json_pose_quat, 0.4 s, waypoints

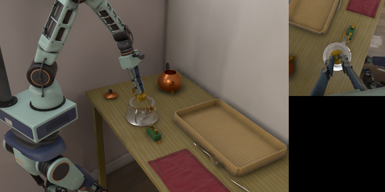R 422 -191 172, 6 -34 -94, -98 -20 1, 22. Base. Camera -641 -1032 935, 68 52 -51, 61 -79 1
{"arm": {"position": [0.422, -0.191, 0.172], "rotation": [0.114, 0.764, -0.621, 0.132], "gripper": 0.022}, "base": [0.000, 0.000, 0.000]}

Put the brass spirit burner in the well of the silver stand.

{"arm": {"position": [0.428, -0.194, 0.133], "rotation": [0.111, 0.778, -0.604, 0.134], "gripper": 0.000}}
